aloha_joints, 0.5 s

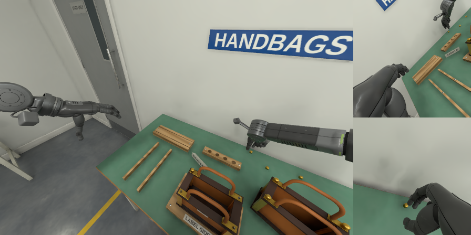R joints 101 52 -124 93 55 -69 107, 534 -386 879, -1 0 -100, 62 -78 -1, 27, tips 15 26 124, 23 68 125, 6 68 125, -10 40 66, -21 39 59. L joints 124 84 -107 114 112 -57 -17, 418 309 1102, 12 -13 -98, -70 70 -17, 96, tips 16 25 115, 21 -120 115, 4 -120 117, -13 -121 113, -28 -116 93. Torso joints 305. Base. Camera 95 4 1409, 79 4 -61, 4 -100 0
[2.160, 1.467, -1.860, 1.983, 1.960, -0.999, -0.303, 1.00, 0.016, 0.025, 0.115, 0.021, -0.120, 0.115, 0.004, -0.120, 0.117, -0.013, -0.121, 0.113, -0.028, -0.116, 0.093, 1.768, 0.899, -2.163, 1.629, 0.964, -1.209, 1.868, 0.28, 0.015, 0.026, 0.124, 0.023, 0.068, 0.125, 0.006, 0.068, 0.125, -0.010, 0.040, 0.066, -0.021, 0.039, 0.059, 0.305, 0.000, 0.000, 0.000]

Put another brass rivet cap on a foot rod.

[2.161, 1.466, -1.859, 1.982, 1.961, -1.002, -0.302, 1.00, 0.015, 0.026, 0.114, 0.021, -0.120, 0.115, 0.004, -0.121, 0.117, -0.013, -0.120, 0.113, -0.028, -0.117, 0.093, 1.717, 0.852, -2.176, 1.426, 1.026, -1.170, 1.876, 0.29, 0.015, 0.026, 0.124, 0.023, 0.068, 0.125, 0.006, 0.068, 0.125, -0.010, 0.040, 0.066, -0.021, 0.039, 0.059, 0.304, 0.000, 0.000, 0.000]
